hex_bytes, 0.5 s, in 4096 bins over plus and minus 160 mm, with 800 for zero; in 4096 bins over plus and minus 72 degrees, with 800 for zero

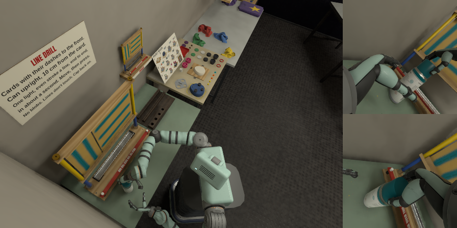R -163 1292 293, 1 100 3, -99 1 -12, 49, tips 14 9 105, 17 71 105, 3 71 105. L -90 1355 214, -47 -5 88, 88 -2 47, 81, tips 13 11 103, 18 -89 104, 4 -90 105. Base. Camera 1481, 8 84 54, 100 -10 0

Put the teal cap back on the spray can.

8018038078008008004337DE5EC86D80196C82E7F38F7816800800800800800800000800800800800800800800800800800800800
